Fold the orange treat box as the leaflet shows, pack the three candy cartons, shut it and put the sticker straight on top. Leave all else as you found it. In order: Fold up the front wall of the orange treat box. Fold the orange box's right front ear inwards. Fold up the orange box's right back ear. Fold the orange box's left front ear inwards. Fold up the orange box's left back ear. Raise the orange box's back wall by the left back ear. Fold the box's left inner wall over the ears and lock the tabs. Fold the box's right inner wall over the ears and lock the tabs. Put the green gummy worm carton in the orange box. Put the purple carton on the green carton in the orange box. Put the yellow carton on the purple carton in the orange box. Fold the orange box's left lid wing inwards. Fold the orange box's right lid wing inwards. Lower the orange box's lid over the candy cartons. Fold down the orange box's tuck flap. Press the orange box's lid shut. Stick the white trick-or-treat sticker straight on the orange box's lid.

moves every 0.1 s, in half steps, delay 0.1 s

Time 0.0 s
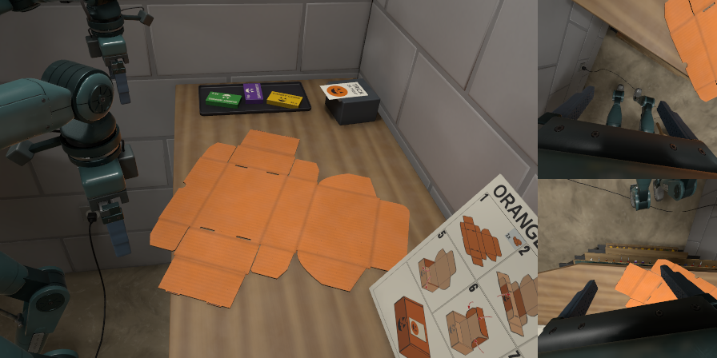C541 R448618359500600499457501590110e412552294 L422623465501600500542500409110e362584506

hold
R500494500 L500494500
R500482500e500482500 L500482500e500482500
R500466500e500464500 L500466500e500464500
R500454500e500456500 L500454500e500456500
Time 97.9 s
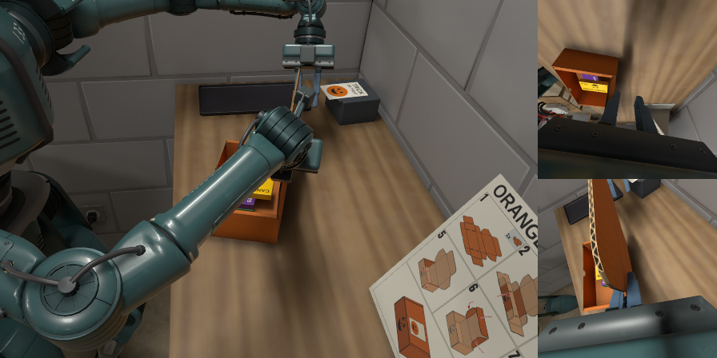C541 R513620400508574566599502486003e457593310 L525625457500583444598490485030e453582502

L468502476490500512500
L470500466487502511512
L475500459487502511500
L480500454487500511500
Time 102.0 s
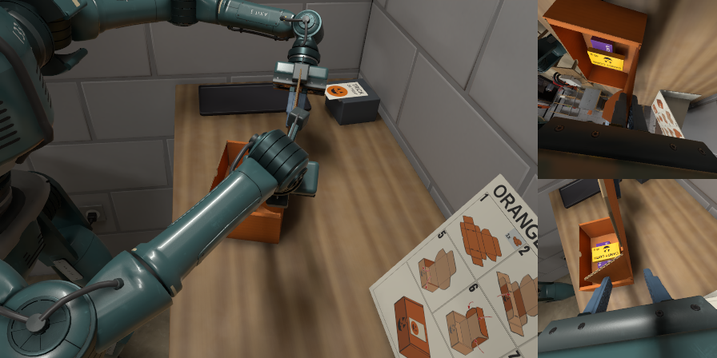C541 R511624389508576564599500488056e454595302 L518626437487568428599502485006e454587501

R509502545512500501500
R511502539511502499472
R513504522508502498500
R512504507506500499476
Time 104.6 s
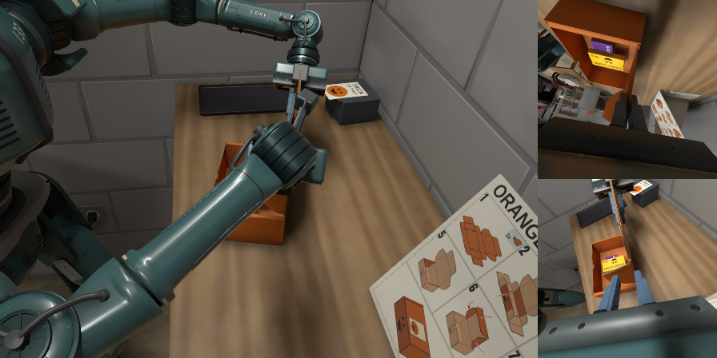C541 R511611385508568573599502488026e453593298 L518626437488568428599502485006e454587501

hold
hold
hold
R501502502
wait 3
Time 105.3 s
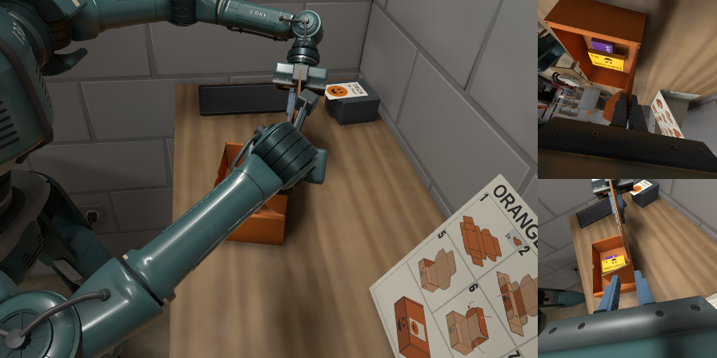C541 R511611386507568573599502488026e453593298 L518626437488568428599502485006e454587501

hold
Le499514498
Le497532495
Le496538493
Le498534492
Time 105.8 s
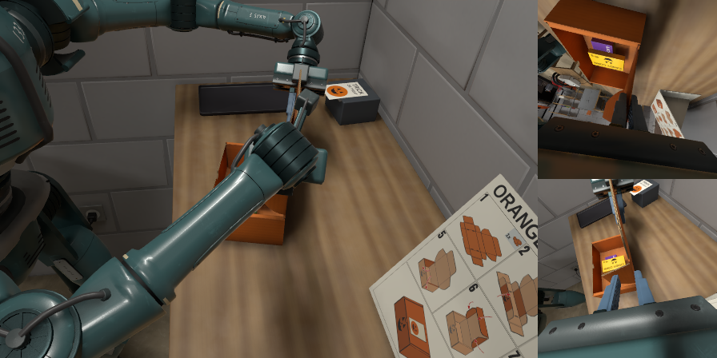C541 R511611386507568573599502488026e453593298 L518626437488568428599502485006e454590500

Le498532492
Le498538487
L497502499e500536487
L497502499498500501500e499536485
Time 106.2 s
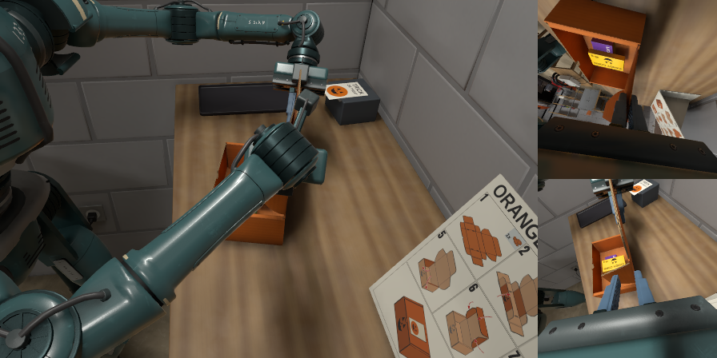C541 R511611386507568573599502488026e453593298 L518626437488569428599502485006e454598498

Le501540479
Le502540477
Le503538474
Le503540470
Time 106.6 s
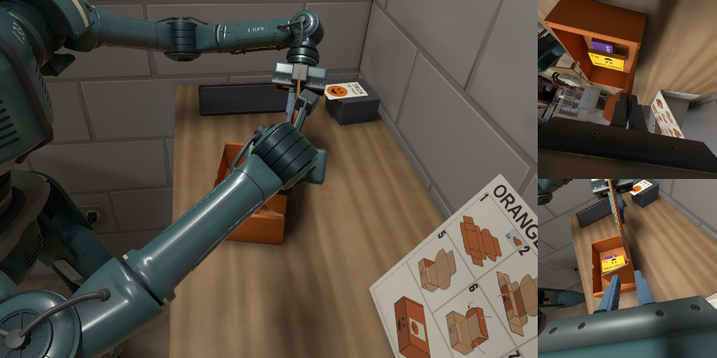C541 R511611386507568573599502488026e453593298 L518626437488569428599502485006e454606494

Le505532473
hold
hold
hold
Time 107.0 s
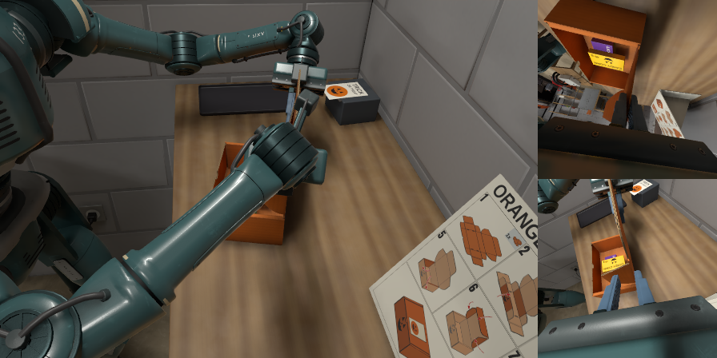C541 R511611386507568573599502488026e453593298 L518626437488568428599502485006e454612489

hold
R502498499500500500493 L493502499499500494500
R504498496500500500486 L488502499497500486500
R506496495 L483504502497500477500
R504496500499500498493 L480506501497500472500
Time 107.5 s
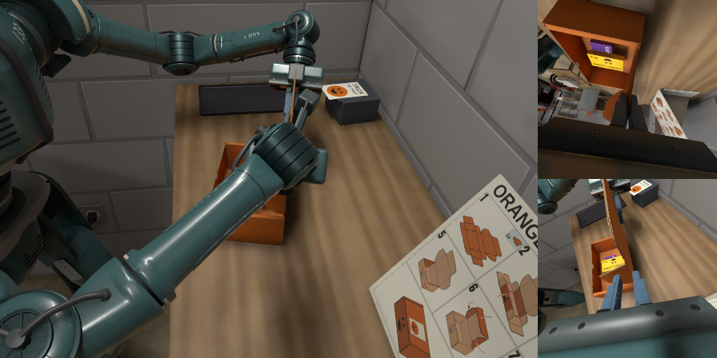C541 R512611385507568573599502488019e453593298 L517626437491569428599498485006e452613491

R494488523497500495500 L479508502497500470500
R481480547496500488494 L477510503497500466500
R468478562494498483500 L475512503497498463500e435522530
R461482570493498481500 L475514503497498462500
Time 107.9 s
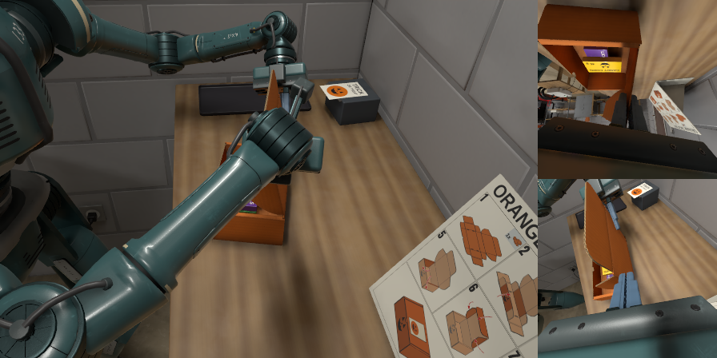C541 R510608390511569572599497488000e454591300 L512627437508567426595473485006e441617499

R457486575494500483500 L475516503497500462500
R454494574494500483500 L477518503497500463500
R452498575494498483500 L477520503498500465500
R451498573494498483500 L479522502497500468500
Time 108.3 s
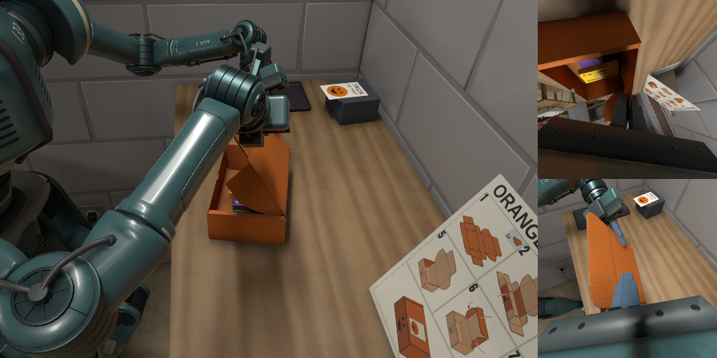C541 R502606404519571568598485489000e457587305 L507629437525560424585448487006e425622504

R454500574495500485500 L480522501498500470500
R456506573496500487500 L485520501497500472500
R461518570497498490500 L487518502498500479500
R471526563 L491516500501500484500
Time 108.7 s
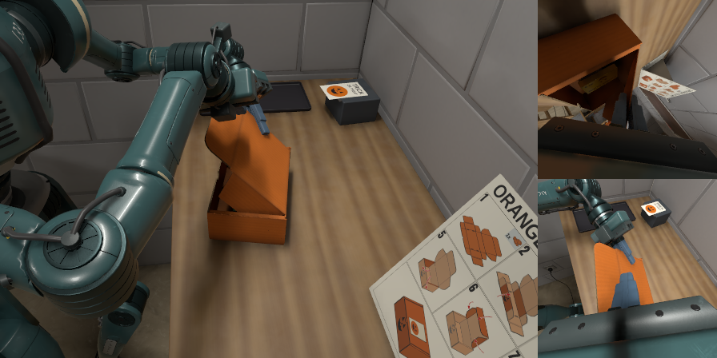C541 R491606422528571565595471491000e460584315 L502632437541549423566426489006e412627504

R481526547 L496512500500500491500
R488518530
R494508514
hold
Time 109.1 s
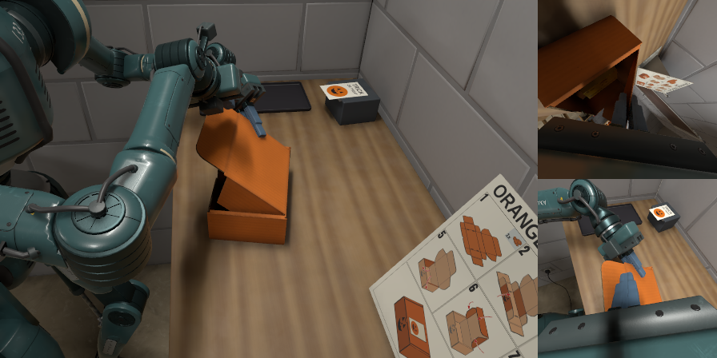C541 R486611433529571565595469491000e462586325 L501634438545544422559420489006e407630502

hold
R488516499500498500500
R475532499
R477538498500498500500
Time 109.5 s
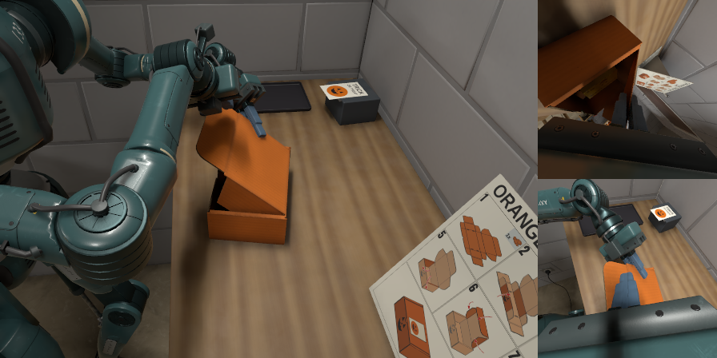C541 R485613434528571565595469492000e461586325 L501634438545544422560420489006e407630502

R485534501
R487540500
R489546501 L502500499
R488550499
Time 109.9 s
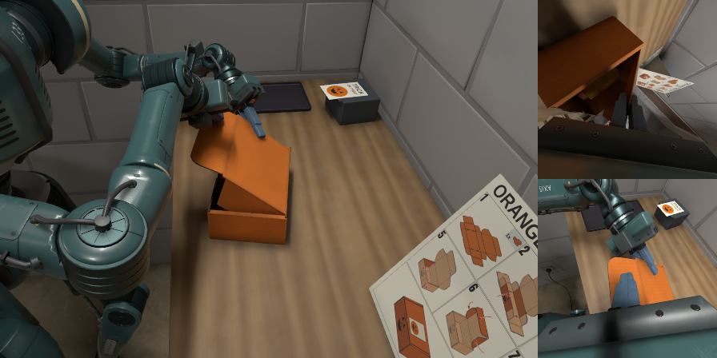C541 R480620434528570566595469493000e461591324 L501635438545545423559420488006e407630502

R488550499
R500542500
R513532498
R523526497
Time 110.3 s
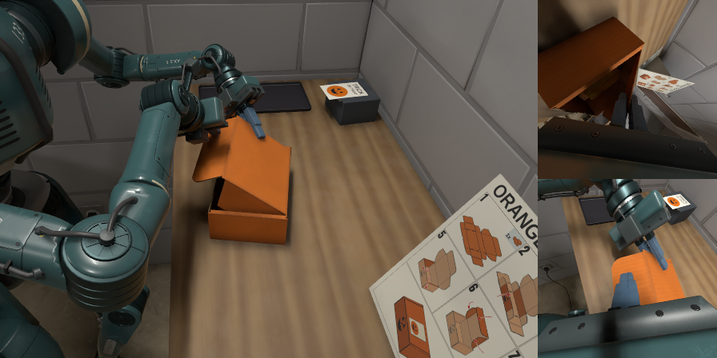C541 R479628434528570566595469492000e460596323 L501635438545545423559420488006e407630502

R525520497
R523512497
R521510497 L496500497498500501500
R513514498 L495504498497500495500
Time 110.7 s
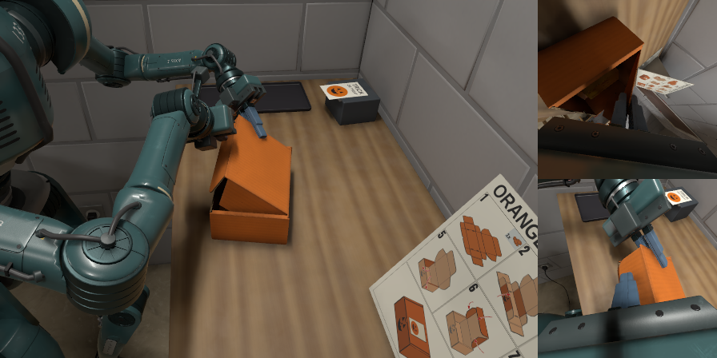C541 R483631433527570566595469493000e459597323 L502635438545545423560421489006e407629502

R504520498 L490508498498502487500
R497524499 L488512499498502483500
R496526497 L488514499497500481500
R495526498e498506501 L488514499497500479500
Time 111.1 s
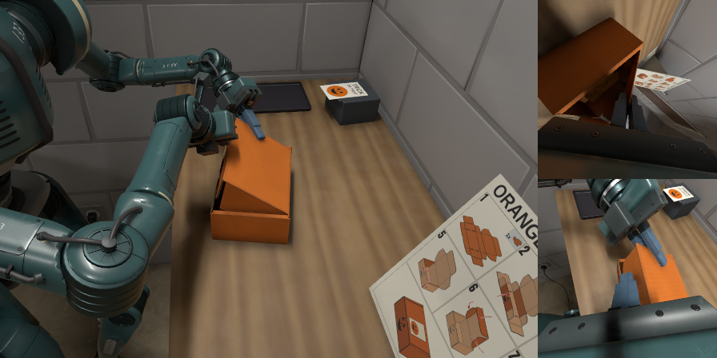C541 R483635433527570566595470493000e459599323 L501636438550540423552415489006e403632500

R495524498 L488516499497502481500
R495522498 L490514498498502483500
R495518498 L490514498499502485500
R496514500 L493512499498502487500
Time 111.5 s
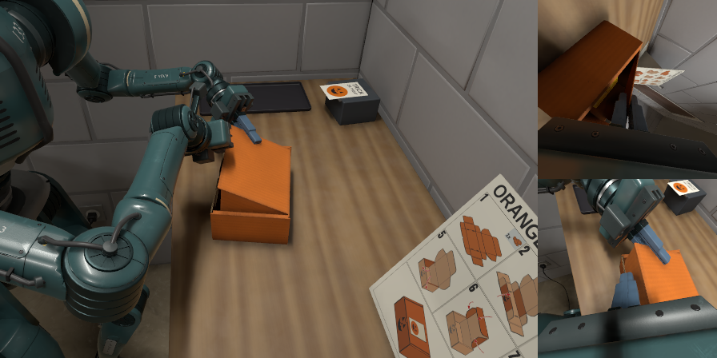C541 R481640433528570565595469493000e458601323 L499639438555530422538408491006e396637495

R496510502 L493512499497502490500
hold
L497506499500500500500
hold
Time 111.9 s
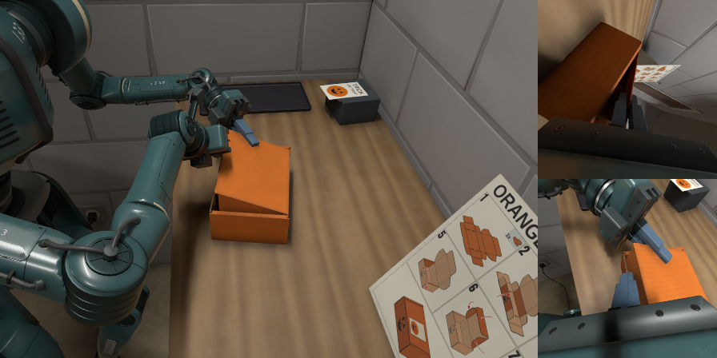C541 R480642433528571565595469493000e458603323 L498640438557525422530405492006e393639491

hold
R487480502
R478458500
R487444495496500502500
R507442488489502505500
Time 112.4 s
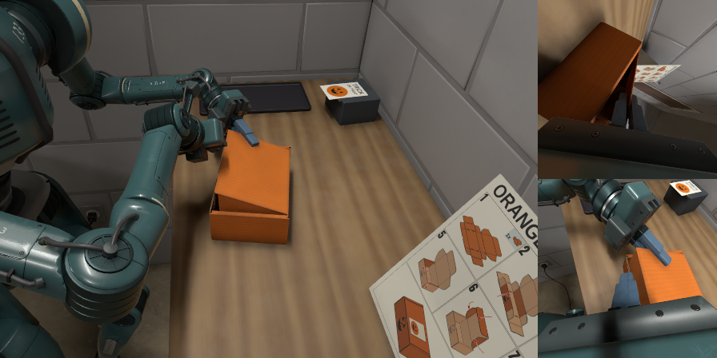C541 R477637433528571565595469493000e458601323 L498640438557525422530405492006e393639491

R531464472479504512500
R548494458470504517500
R552512456470504517500
R546520462474504515500 L497504499501500502510
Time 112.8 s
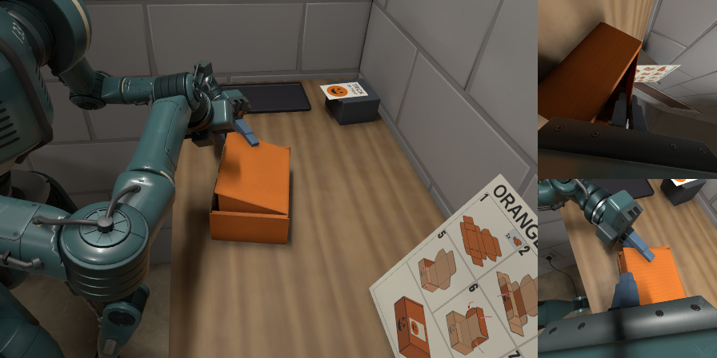C541 R483630427523581553597476494000e461590324 L498640438557525422530405492006e393639491

R531524476485504510500
R518526491 L495502503500502500515
R506516499 L482494522
R502508499 L468488543
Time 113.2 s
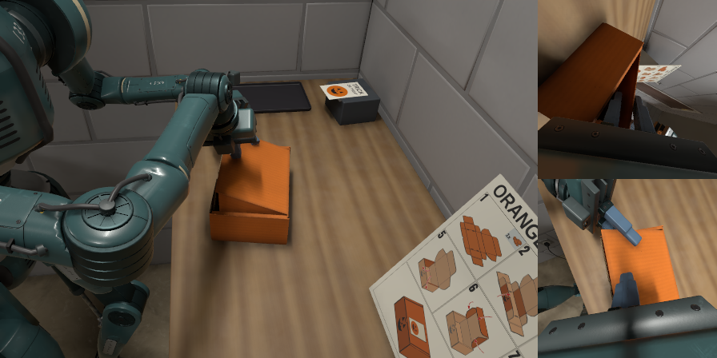C541 R490634422518589543598483494000e461589326 L498640438557525422530405491023e393639491

L459482556
R500506500 L460480558
R497512499 L467484545
R496522500 L478490529
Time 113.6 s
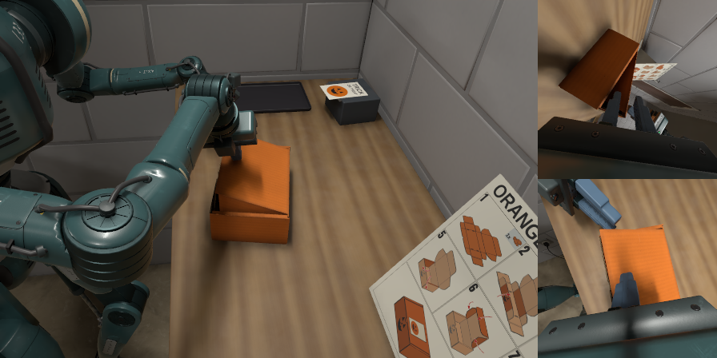C541 R490635422518589543598483494000e461589326 L490637449557525422530405491024e384635494

R496528500 L491496513
R496528500 L498500505
R496528500
R496526500
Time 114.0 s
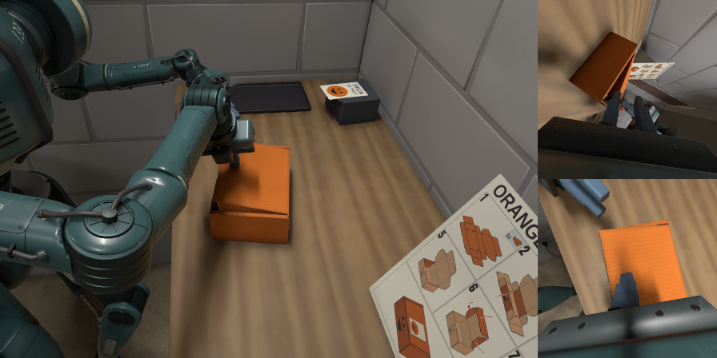C541 R489640422518589543598483494000e461592326 L487635453556525421530405491024e381634494

R494522501
R493520499
R494514501
R498508501
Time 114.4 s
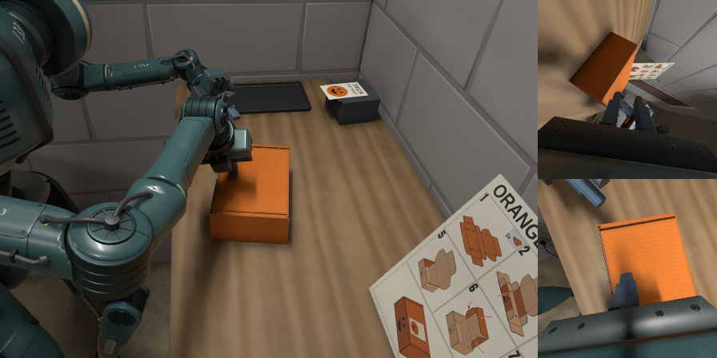C541 R488645422518589543598483494000e460594326 L487636453556525421530405491024e381634494

hold
L500500500
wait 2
R498494501 L494488534502490499500
R498480501 L494478570505478497503
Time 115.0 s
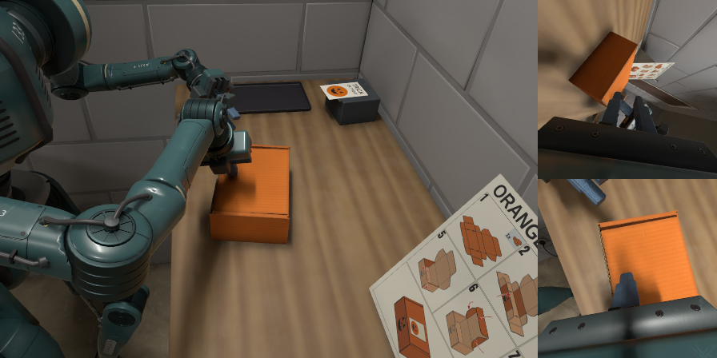C541 R488645422518589543598483494000e460595326 L487635454557525422530405491024e381634494

R500460500 L531474594508460494500
R504448498 L574476609509444491500
R517452485495500503500 L591478616511440490500
R529462468491500504500 L591482616511444490500
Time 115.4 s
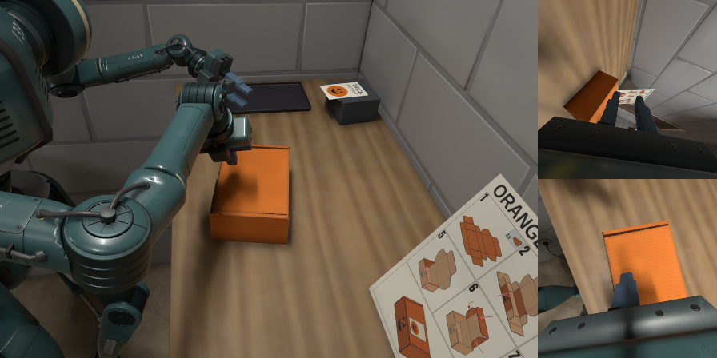C541 R488636421518589542598483494000e461591326 L496630475581526447527404495027e378633494

R539476456487502506500 L585492609506456490500
R545488451486502507500 L580504599503468492503
R547494450486500507500 L575522588498482496500
R546496448486500507500 L568534578495496498500
